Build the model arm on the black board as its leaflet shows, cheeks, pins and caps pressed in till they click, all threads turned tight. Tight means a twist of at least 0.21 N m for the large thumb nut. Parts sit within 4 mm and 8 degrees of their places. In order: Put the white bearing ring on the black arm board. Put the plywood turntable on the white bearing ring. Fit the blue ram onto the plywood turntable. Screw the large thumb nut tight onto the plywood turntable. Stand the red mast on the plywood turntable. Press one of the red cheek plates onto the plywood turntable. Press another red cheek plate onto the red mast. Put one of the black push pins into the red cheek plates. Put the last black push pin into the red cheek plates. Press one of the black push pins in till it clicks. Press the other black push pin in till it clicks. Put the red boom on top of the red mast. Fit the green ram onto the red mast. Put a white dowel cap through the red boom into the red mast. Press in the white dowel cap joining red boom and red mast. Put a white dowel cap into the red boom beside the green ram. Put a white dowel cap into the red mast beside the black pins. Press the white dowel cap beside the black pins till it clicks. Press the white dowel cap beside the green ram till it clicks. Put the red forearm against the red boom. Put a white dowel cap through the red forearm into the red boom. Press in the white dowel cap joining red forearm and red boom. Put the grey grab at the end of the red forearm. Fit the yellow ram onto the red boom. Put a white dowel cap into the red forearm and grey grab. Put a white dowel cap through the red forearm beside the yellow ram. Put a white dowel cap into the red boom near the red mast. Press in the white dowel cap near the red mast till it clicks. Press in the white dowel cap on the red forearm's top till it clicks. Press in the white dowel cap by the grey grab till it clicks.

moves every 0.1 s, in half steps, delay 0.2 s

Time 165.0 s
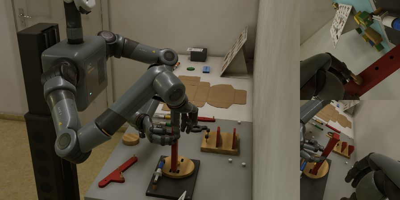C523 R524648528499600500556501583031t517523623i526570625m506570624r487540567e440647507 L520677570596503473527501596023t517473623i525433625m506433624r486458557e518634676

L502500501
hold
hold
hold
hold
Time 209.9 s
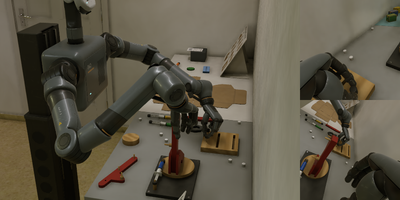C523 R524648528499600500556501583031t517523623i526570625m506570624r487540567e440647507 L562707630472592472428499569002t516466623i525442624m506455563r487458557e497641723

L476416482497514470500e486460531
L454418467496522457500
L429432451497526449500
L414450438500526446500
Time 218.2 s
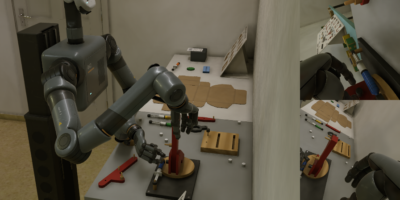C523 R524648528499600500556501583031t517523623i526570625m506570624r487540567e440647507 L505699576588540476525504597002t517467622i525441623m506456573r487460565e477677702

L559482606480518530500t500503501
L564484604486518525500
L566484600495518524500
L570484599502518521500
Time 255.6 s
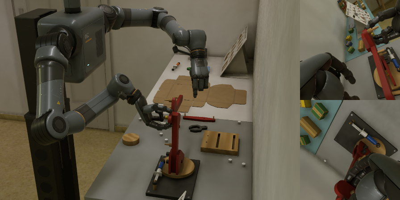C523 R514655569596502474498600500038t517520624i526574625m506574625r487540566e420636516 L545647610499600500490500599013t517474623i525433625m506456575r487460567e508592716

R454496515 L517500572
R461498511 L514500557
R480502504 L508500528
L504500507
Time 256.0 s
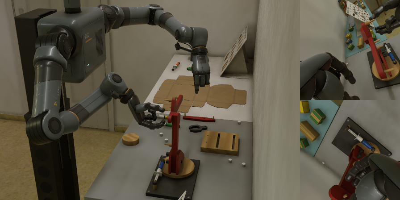C523 R506655572596502474498600500038t517520624i526574625m506574625r487540566e416636516 L548647623499600500489500599013t517474623i525433625m506456575r487460567e503590723

R501500498
hold
hold
R499500502
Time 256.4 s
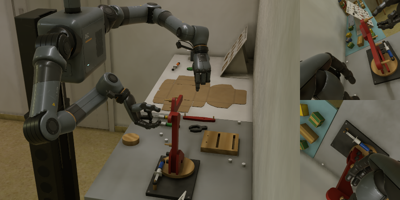C523 R504655572596502474498600500038t517520624i526574625m506574625r487540566e415636516 L550647627498600500489500599013t517474623i525433625m506456575r487460567e501589725

hold
B499500500
B491500500
B476500500
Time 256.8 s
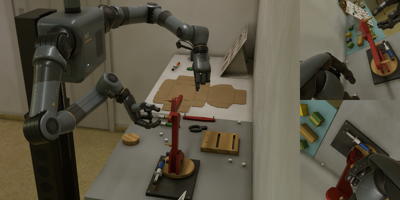C523 R504655572596502474498600500038t517520624i526574625m506574625r487540566e415636516 L549647627499600500489500599013t517474623i525433625m506456575r487460567e501589725

B461500500
B452500501
B450500501
B456500501
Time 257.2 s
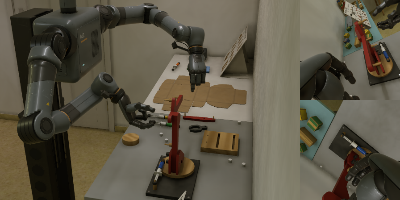C523 R496656574596503473497600500038t517520624i526574625m506574625r487540566e405636518 L542648629498600500490500599013t517474623i525433625m506456575r487460567e492589727

B467500501
B483500501
hold
hold
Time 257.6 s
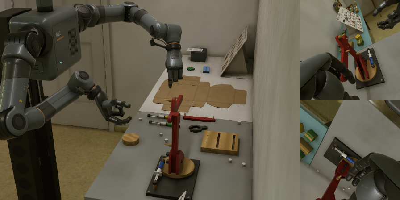C523 R474654580596502474498600500038t517520624i526574625m506574625r487540566e386636523 L520647635499600500489500599013t517474623i525433625m506456575r487460567e472589733

hold
hold
hold
hold
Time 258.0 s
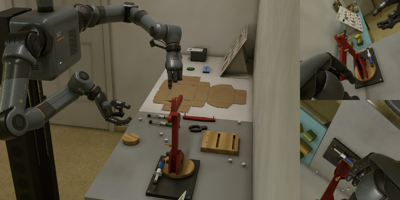C523 R476655580596502474498600500038t517520624i526574625m506574625r487540566e386636523 L521648635498600500489500599013t517474623i525433625m506456575r487460567e472589733

hold
hold
hold
hold
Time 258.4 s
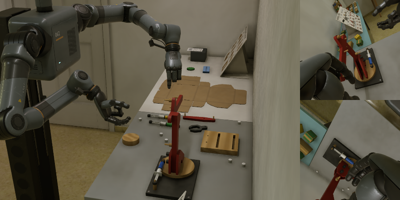C523 R475655580596502474498600500038t517520624i526574625m506574625r487540566e386636523 L521647635499600500489500599013t517474623i525433625m506456575r487460567e472589733

Lt500502501i500496501m500500502
Lt500512502i501485502m500498515
Lt500525501i502474501m500480538
Lt500533499i503471499m500456546
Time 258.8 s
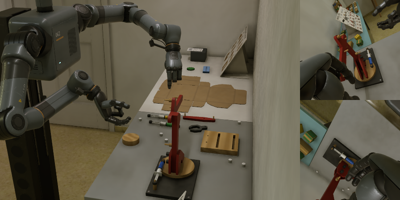C523 R475655580596502474498600500038t517520624i526574625m506574625r487540566e386636523 L520647635499600500489500599014t517474623i525433625m506456575r487460567e472589733

Lt500528497i502475497m500446532
Lm500458513
Lm500475501
Lm500489499
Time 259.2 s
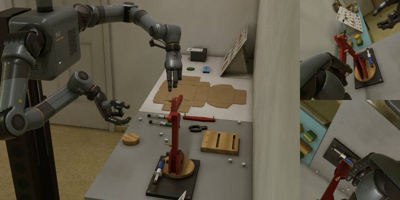C523 R475655580596502474498600500038t517520624i526574625m506574625r487540566e386636523 L521647635498600500489500599081t517507624i528400625m506418624r487460567e472589733

hold
hold
hold
hold
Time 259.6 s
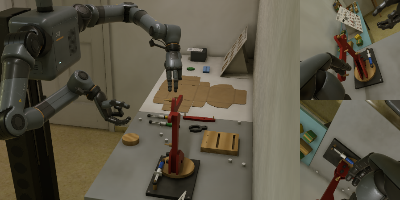C523 R475655580596502474498600500038t517520624i526574625m506574625r487540566e386636523 L521647635499600500489500599096t517513622i529396624m506393625r487460567e472589733

R518500489515500505500 L499510510500504500500t500490502i500503501m500504500
R538502478532500510500 L497524522500508500500t500484502i499509501m500509500
R556510467547502517500 L496536532499510502500t500483501i499511500m500512500
R567516458557504520500 L494542540499512502500t500488500i499509499m500512500
R567512458561506521500 L494546546499514502500t500489500m500512500
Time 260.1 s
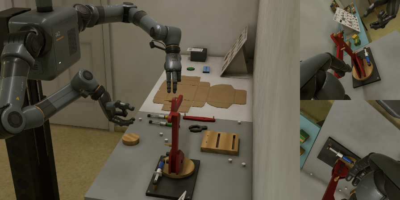C523 R481656577596511475493598516038t517520624i526574625m506574625r487540566e386633521 L520651638498600500493500600084t517501624i528403626m506399625r487460567e471589734

R560502460561510521500 L495550551498516501500t500487500i500506499m500512500
R549488465558514522500 L495554551498514501500t500484500i499510500m500512500
R537474468556518523500e515470484 L497556549499512502500i499512500m500512500
R523456474554524527500e514476488 L498556547499510502500t500492500i499512500m500512500
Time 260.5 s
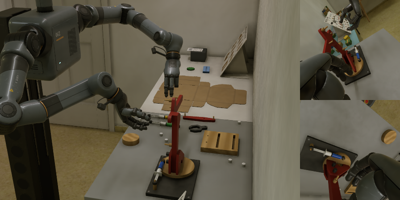C523 R496658567589540480481575563038t517520624i526574625m506574625r487540566e388622514 L519663650497600498505502600052t517483624i527414625m506416625r487460567e466593738

R513442479552526529500 L499558546499510502500t500499500i499512500m500511500
R510432480548530527500 L499558544500508500500t500498500i499507500m500505500
R510430480546536529500 L499558544501508498500i500505500m500504500
R515430479544538528500 L499560544501510498500i500501500
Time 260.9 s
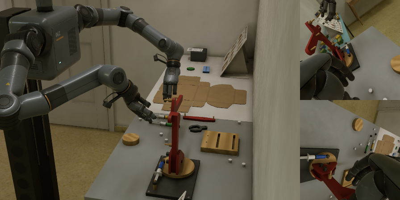C523 R499649563577561483483546587038t517520624i526574625m506574625r487540566e390618512 L518675659496600498512502599032t517477624i526427625m506429625r487460567e465596739

R522432475542540528500 L499560544500510500500t500493498i500504499m500505498r500500498
R534442473537542528500 L499558544501510498500t500498500i500502500m500501500r500500499e499516498
R540450473534544527500 L498560541501510498500t500501500r500500501
R535462475527538521500 L496562539501512498500m500498501r500500501
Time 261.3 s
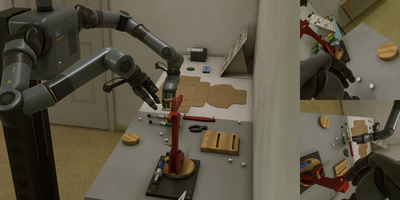C523 R503633557554583486510510599038t517520624i526574625m506574625r487540566e399615511 L518689670497600498520502598023t517472623i525432624m506433624r487460566e463602739

R527476481521528515500 L495562536502514499500
R516488488512516508500 L494560532502514499500
R506496495503506503500 L495556524501512498500
R501498498500502500500 L495546517501508498500
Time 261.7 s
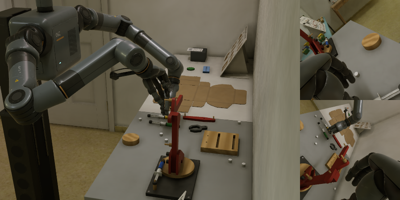C523 R509628553540591490531497595038t517520624i526574625m506574625r487540566e406614511 L517703678498600499530501595027t517475623i525432625m506431625r487460567e463609736

L498532512502506499500
L500516506502504499500
L499506502
hold
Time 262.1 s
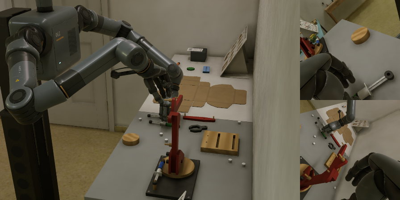C523 R509628552540591490532497595038t517520624i526574625m506574625r487540566e406614511 L516711681499600500535500594027t517475623i525432625m506431625r487460567e464613734

hold
hold
L500518500t500498500i500502500m500502500
L500534500t500495499m500502499
L500536500t500498500m500502500
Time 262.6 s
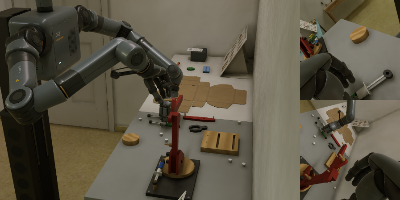C523 R509628552540591490532497595038t517520624i526574625m506574625r487540566e406614511 L516711681499600500535500594027t517475623i525432625m506431625r487460567e463613734

L500528500t500496499i500502499m500502499
Lt500501501i500500499m500500501
L498504501i500499500
Li500499501
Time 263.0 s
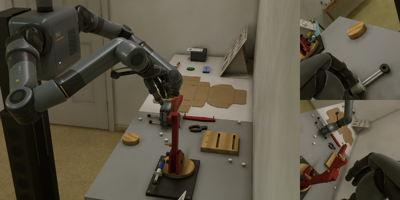C523 R509628552540591490532497595038t517520624i526574625m506574625r487540566e406614511 L516719681499600500535500594021t517471623i525434624m506434624r487460567e464618730

hold
Lt500496499i500502500m500504499
Lt500494500i499506500m500506500
L502500501t500494500m500506500
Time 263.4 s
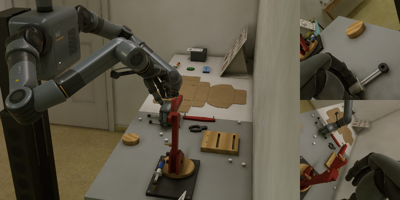C523 R509628552540591490532497595038t517520624i526574625m506574625r487540566e406614511 L516719681499600500535500594023t517473624i525433625m506433625r487460567e464618730

Lt500496500i500505500m500505500
Lt500496499i500503499m500503499
L500500500t501486495i499507497m500507496r500500498
Lt503476491i499511496m500511494r500500497
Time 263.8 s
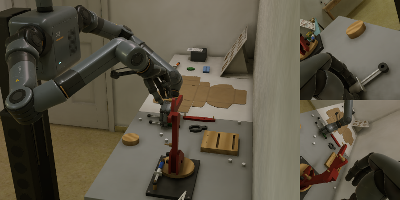C523 R509628552540591490532497595038t517520624i526574625m506574625r487540566e406614511 L516719681499600500535500594015t517469624i525438625m506438625r487460567e464618730

Lt503474489i499512495m500512494r500500497
Li499513496r500500497
Lr500500497
Lt503476491r500500497
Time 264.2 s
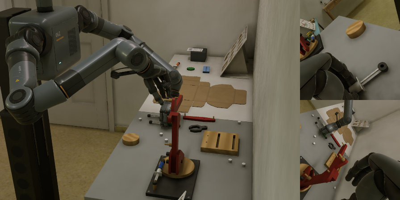C523 R509628552540591490532497595038t517520624i526574625m506574625r487540566e406614511 L516719681499600500535500594012t517467623i525439624m506439624r487460564e464618730

Li499513495r500500497
hold
L500496500r500499497
L500476500e501480511
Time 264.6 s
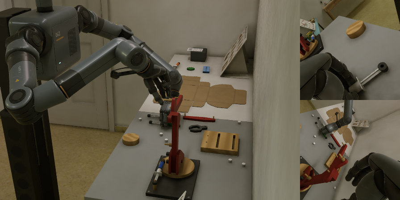C523 R509628552540591490532497595038t517520624i526574625m506574625r487540566e406614511 L516719681499600500535500594012t517467623i525439625m506439624r487460560e464618730

L499456498499504498500e500466521
L495442482498520487500r500499499
L488438463499538477500
L484444436501548469500
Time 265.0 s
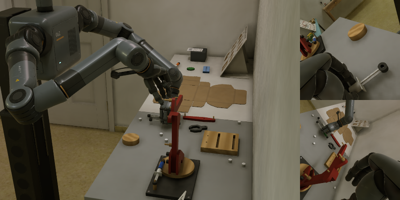C523 R509628552540591490532497595038t517520624i526574625m506574625r487540566e406614511 L516712680502600500538500592012t517467623i525439624m506439624r487459557e464612734

L481454413504552466500
L477462397510552468500
L476466386514550469500
L476468380516548467500
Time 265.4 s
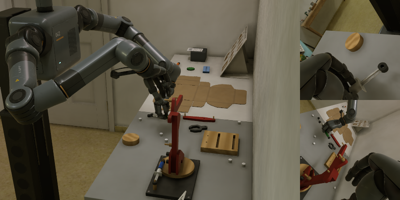C523 R509627553540591490532497595038t517520624i526574625m506574625r487540566e406614511 L514701667522598497564488576012t517467623i525439624m506439624r487458557e464608735

L476470382518546468500e547516435
L476472380520546469500e553516418
L476474380525544468500
L476474382527544466500
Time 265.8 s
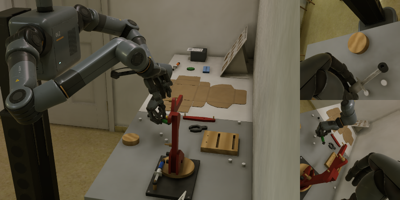C523 R509627552540591489532497595038t517520624i526574625m506574625r487540566e406614511 L509693638546589496582459540012t517467623i525439624m506439624r487458557e476611720

L477472384529544467500
L475470390530542465500
L475472398532540464500
L475472411533540462500
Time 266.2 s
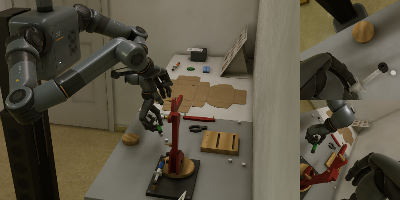C523 R509628552540591489532497595038t517520624i526574625m506574625r487540566e406614511 L505687612565575494576435500012t517467623i525439624m506439624r487458557e485613693

L475472423533538460500
L479474439532534458500
L483476453532532458500
L485478466533530454500
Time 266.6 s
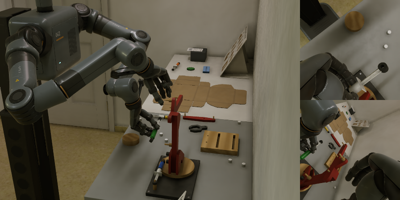C523 R509628552540591489532497595038t517520624i526574625m506574625r487540566e406614511 L501681594581558489552421466012t517467623i525439624m506439624r487458557e486611671

L490480478534526452500
L500482487534520452500
L512486493534516450500
L531494495531512455500
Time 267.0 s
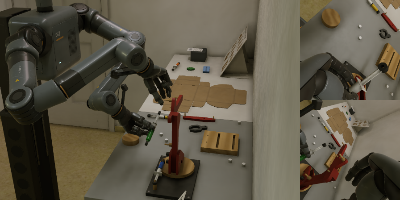C523 R509628552540591489532497595038t517520624i526574625m506574625r487540566e406614511 L498675586594527479508424435012t517467623i525439624m506439624r487458557e480607649

L544496493526508462500e472524475
L544498493517504478500e482532497
L535500494506500494500e493526508
L522502496e498518512
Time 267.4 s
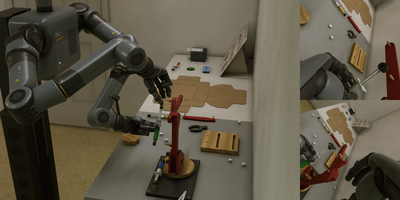C523 R509628552540591490532497595038t517520624i526574625m506574625r487540566e406614511 L506672584597501475480442421012t517467623i525439624m506439624r487458557e474611643

Le500512508
L500500500
hold
hold
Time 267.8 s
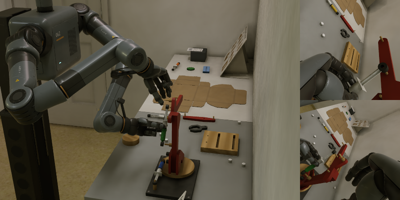C523 R509628552540591490532497595038t517520624i526574625m506574625r487540566e406614511 L510672583597501475480443420012t517467623i525439624m506439624r487458557e474614644

hold
L502500501e500508506
L504500501498502499500e501512511
L504502501e500512508
Le498510506
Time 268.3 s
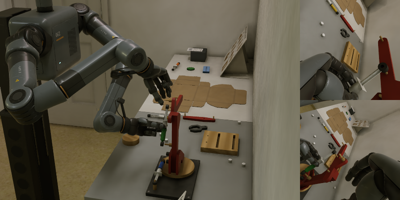C523 R509628552540591490532497595038t517520624i526574625m506574625r487540566e406614511 L510672583597501475480443420012t517467623i525439624m506439624r487458557e474615646

hold
hold
hold
hold
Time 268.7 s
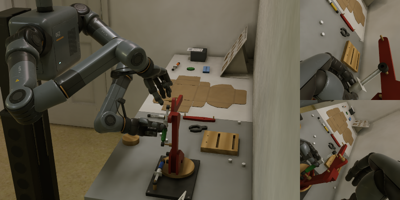C523 R509628552540591490532497595038t517520624i526574625m506574625r487540566e406614511 L511672583597500474479443421012t517467623i525439624m506439624r487458557e474616646

L502498499501500498500e497508503
L504498499e496512507
L504500499e496512507
L504500499e498508506
L504500499
